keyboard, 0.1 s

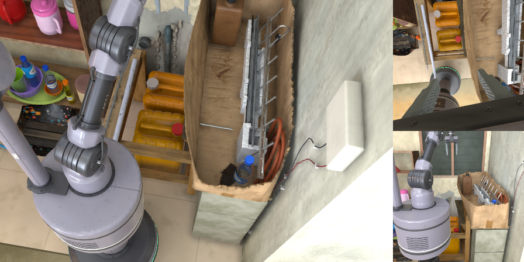R -6 978 954, 3 100 -4, 100 -3 0, 75. Camera 1765, 6 88 47, 100 -7 0

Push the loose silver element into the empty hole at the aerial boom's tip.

> d13 f12 s8 k2 q5 l1
